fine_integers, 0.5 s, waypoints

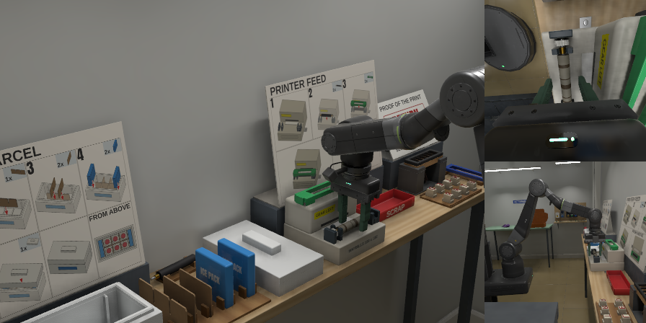R 588 -158 74, 0 0 -100, 99 -12 0, 52. Camera -147 1123 780, 60 -71 -35, -77 -64 -1
58763,-15820,7401,-23507,-20825,3,5187

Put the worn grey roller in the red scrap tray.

58810,-15807,7389,-23616,-20733,45,0
